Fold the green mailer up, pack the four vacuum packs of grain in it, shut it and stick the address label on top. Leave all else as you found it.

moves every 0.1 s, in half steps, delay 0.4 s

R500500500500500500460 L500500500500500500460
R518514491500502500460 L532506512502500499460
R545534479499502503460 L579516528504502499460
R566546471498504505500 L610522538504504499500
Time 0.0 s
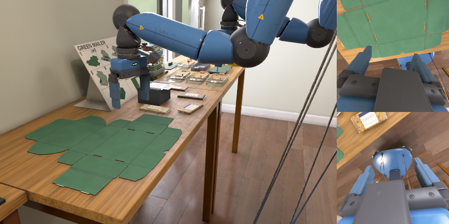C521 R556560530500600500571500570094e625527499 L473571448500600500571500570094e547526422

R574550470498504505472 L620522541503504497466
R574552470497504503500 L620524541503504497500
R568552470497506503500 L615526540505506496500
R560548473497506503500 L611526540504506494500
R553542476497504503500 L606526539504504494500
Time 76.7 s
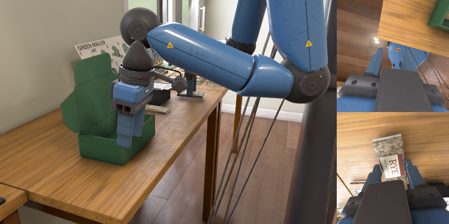C521 R526603572500600501473501404058e563538503 L479571388486599504530501595045e564536384

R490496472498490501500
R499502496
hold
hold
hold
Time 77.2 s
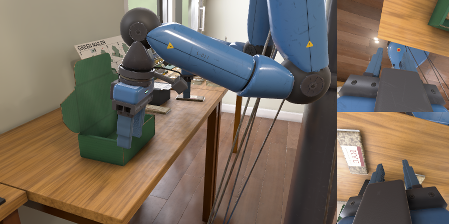C521 R519597545500600502500502400044e573540485 L479571387486599504530500595045e564536384

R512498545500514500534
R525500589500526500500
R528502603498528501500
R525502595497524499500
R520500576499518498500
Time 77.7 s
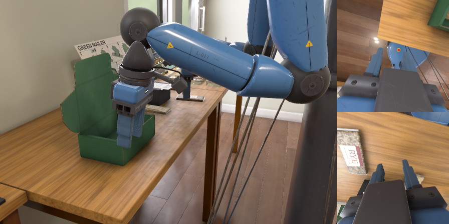C521 R519598546499600501499501400044e573540485 L479571388486599504530500595045e564536384

R513500553502512499500
R507498525502506499500
R502498506
hold
hold
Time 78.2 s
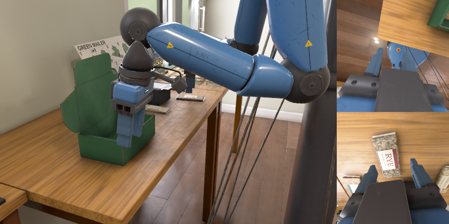C521 R525598571500600500477500403078e564538499 L479571388486599504530501595045e564536384

R500524500
R500546500
R500546500
R500534500
R500524500
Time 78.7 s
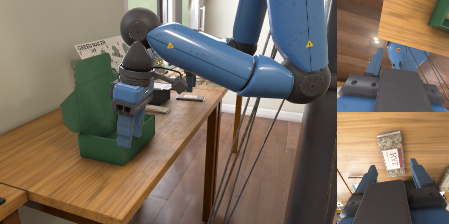C521 R526599572500600500476500403078e563538502 L479571388486599504530500595045e564536384

R500516500
hold
hold
R500500500500500500466
hold
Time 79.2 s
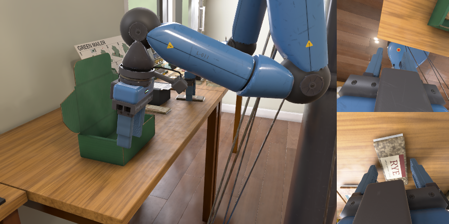C521 R526609572500600500476500403078e563538503 L479571388486599504530500595045e564536384

hold
hold
hold
hold
hold
hold
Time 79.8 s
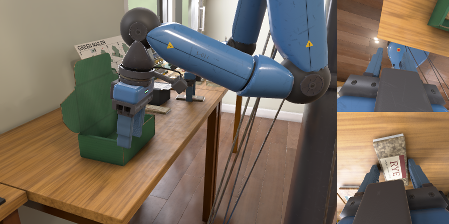C521 R526609573500600500476500403062e563538503 L479571388486599504530500595045e564536384

hold
hold
R502498499
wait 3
R500478500
R499458492500496500500
R486460452497478499500
R473470410497460499500
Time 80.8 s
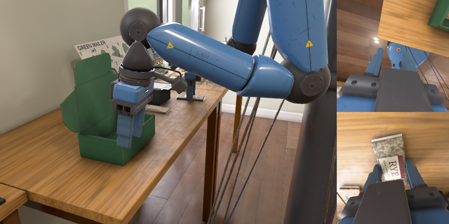C521 R526609573500600500476500403057e563538503 L479571388486599504530500595045e564536384

R468474390497454499500
R464474387497452499500
R461474389496452500500
R460474391496452500500
R458474392496454500500
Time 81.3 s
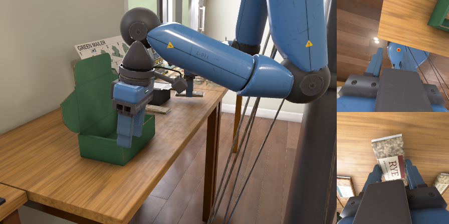C521 R523602563501600500492500400057e566539495 L479571388486599504530501595045e564536384

R456474393496454500500
R452474394496456500500
R448474395496458500500
R444476395496458501500
R442478396496460501500
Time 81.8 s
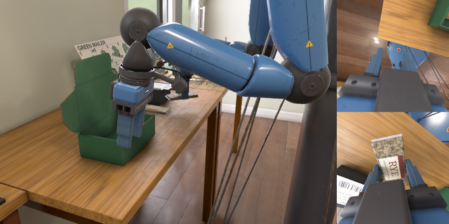C521 R513594532503600498536498407057e574539485 L479571388486599504530501595045e564536384

R439478399496462501500
R436482402497466503500
R433486401497468503500
R431488402499470503500
R430494402499474503500
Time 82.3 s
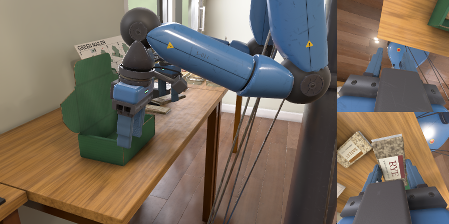C521 R499588504504600498569496428057e573540487 L479571388486599504530501595045e564536384

R428498403499476503500
R427504408501480504500
R429508413501484504500
R441510428501488504500
R457508448
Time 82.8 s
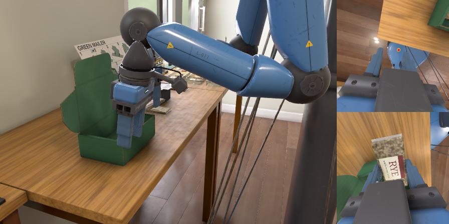C521 R481584477503600498587497451057e558539486 L479571388486599504530501595045e564536384

R477506472499498503500
hold
hold
R500498500
R500504500
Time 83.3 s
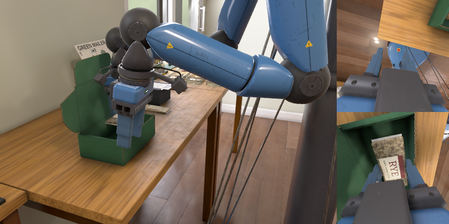C521 R465587457501600500593499464057e541534478 L479571388486599504530500595045e564536384

R500530500
R500558500
R498568501
R498564501
R500546500501500502500
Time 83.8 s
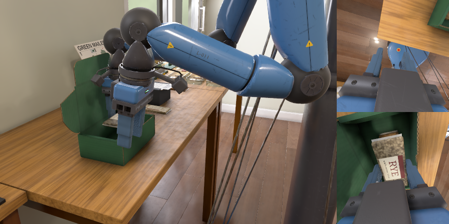C521 R464587456500600500593500464057e540534478 L479571388486599504530500595045e564536384

R500526500
R500514500
R500508500500500500515
hold
hold
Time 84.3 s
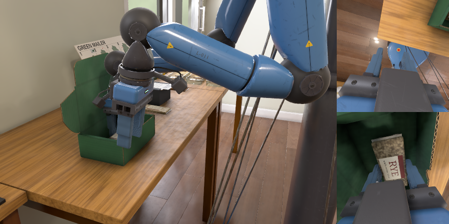C521 R463603456500600500593500464057e539533478 L479571388486599504530500595045e564536384

hold
hold
hold
R502468499
R500436500
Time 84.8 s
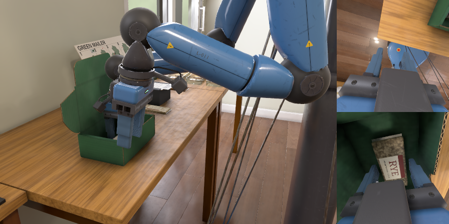C521 R463605456500600500593500464072e539533478 L479571388486599504530500595045e564536384

R500426500
R504430505500496500506
R523436534504480500500
R544446567511462500500
R550458588511452500500
R547470598509446497500
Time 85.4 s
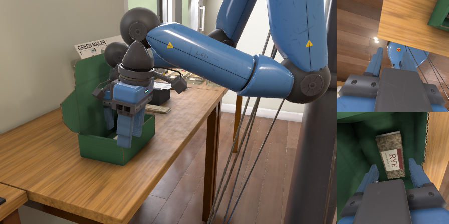C521 R463595456500600500593500464072e540534478 L479571388486599504530500595045e564536384

R543482604507444495500
R537492606505442496500
R533500607502442495500
R533504605502442495500
R531506606500440496500
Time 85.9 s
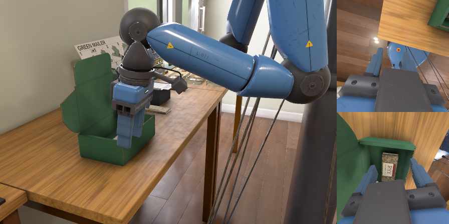C521 R473581473498600506600502498078e552537484 L479571388486599504530500595045e564536384

R532510608498440494500
R533510605498440494500
R533512605496440495500
R533512605494440496500
R530516598495444498500
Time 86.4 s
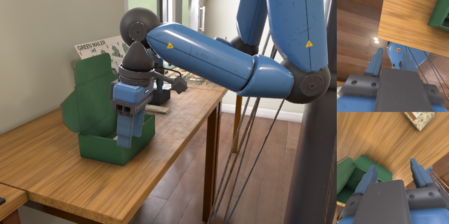C521 R482581502498600506586499551078e561539488 L479571388486599504530500595045e564536384

R520536561497464499500
R508558521
R501564502
R500558500
R502534499
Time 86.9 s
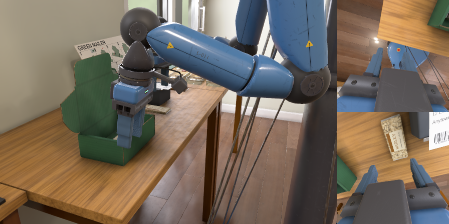C521 R491584530499600500546501589078e561539493 L479571388486599504530500595045e564536384

hold
R500500500
hold
R500504500
R500522500
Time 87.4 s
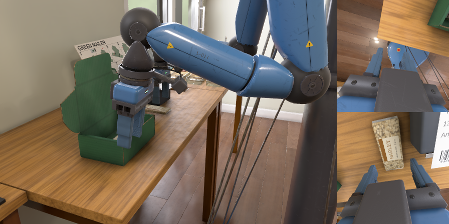C521 R492598532500600500541500591078e561539493 L479571388486599504530500595045e564536384

R498542501
R499544503
R501536502
R502524499
R500514500
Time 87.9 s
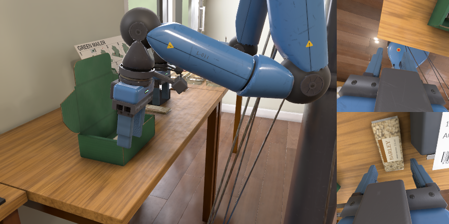C521 R492600532500600500541500591078e561539493 L479571388486599504530500595045e564536384

R500508500
R500502500
hold
R500500500500500500466
hold
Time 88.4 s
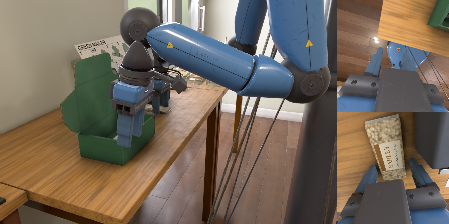C521 R492609533500600500541500591078e560539493 L479571388486599504530500595045e564536384

hold
hold
hold
hold
hold
hold
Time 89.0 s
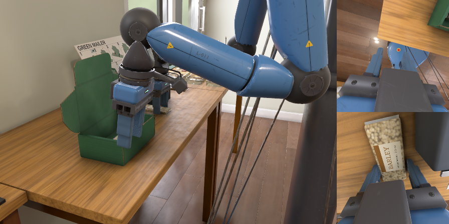C521 R492610533500600500541500591058e560539493 L479571388486599504530500595045e564536384

R500478500
R499456492500494500500
R494444455497466503500
R491444418494436507500
R485446401495424508500
R480448394495422508500
R474454395496420508500
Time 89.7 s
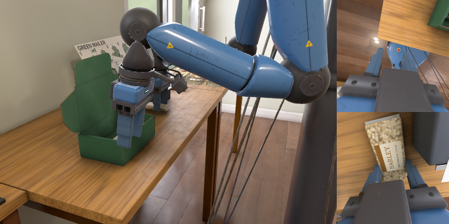C521 R491605532500600500539500592057e561539493 L479571388486599504530500595045e564536384

R470460396496422508500
R464466396498426507500
R459472396502430506500
R453480396506434504500
R449490397507438502500
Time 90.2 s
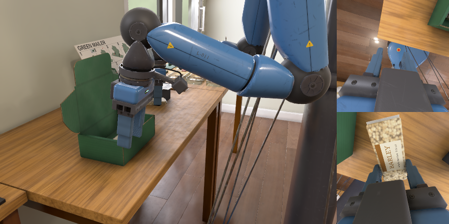C521 R487591506495600494472504596057e567539488 L479571388486599504530500595045e564536384

R447500402507446497500
R448508413507456497500
R458512432507468495500
R470512454505478496500
R482506475
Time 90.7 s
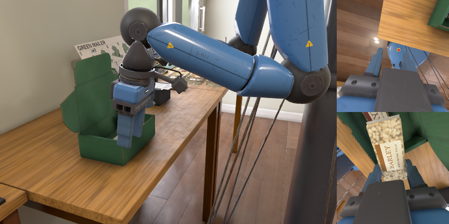C521 R476584478495600495420499560057e557539486 L479571388486599504530501595045e564536384

R495500491500496500500
hold
hold
R501524502
R500550500
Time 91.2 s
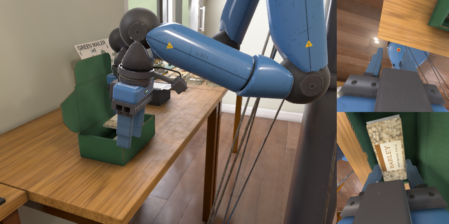C521 R466587462500600500407500536057e544535481 L479571388486599504530500595045e564536384

R500558500
R500554500
R500540500
R500522500
R500512500
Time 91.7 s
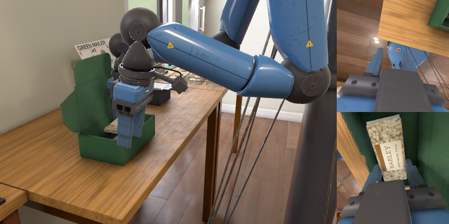C521 R466592462500600500407500536057e544535481 L479571388486599504530500595045e564536384

R500508500500502500515
R503506501502502499500
hold
hold
R501504502
